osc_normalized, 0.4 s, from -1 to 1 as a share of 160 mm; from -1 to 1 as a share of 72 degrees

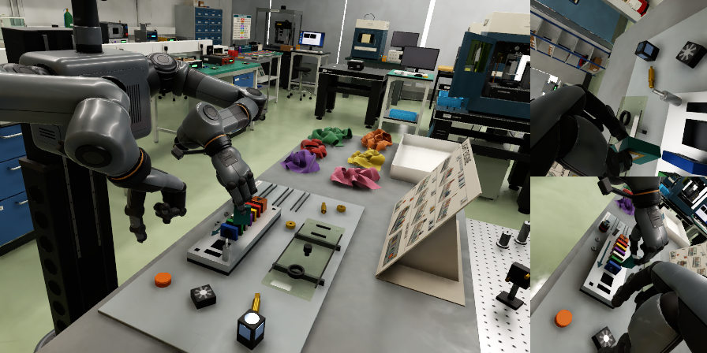R 488 -261 189, 0 0 -100, 10 99 0, 32, tips 17 13 123, 26 79 125, 6 44 74, -13 40 67. L 529 -19 132, 29 24 -93, -81 58 -11, 0, tips 16 -35 123, 24 -58 124, 6 -45 63, -14 -43 56. Base. Camera 888 -692 545, -38 83 -40, 89 44 7

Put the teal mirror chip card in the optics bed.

[0.000, 0.000, 0.000, 0.000, 0.000, 0.000, 0.33, 0.000, 0.000, 0.000, 0.000, 0.000, 0.000, 0.000, 0.000, 0.000, 0.000, 0.000, 0.000, -0.070, -0.228, 0.008, 0.002, -0.001, -0.224, 1.00, 0.000, 0.000, 0.000, 0.000, 0.000, 0.000, 0.000, 0.000, 0.000, 0.000, 0.000, 0.000, 0.000, 0.000, 0.000]
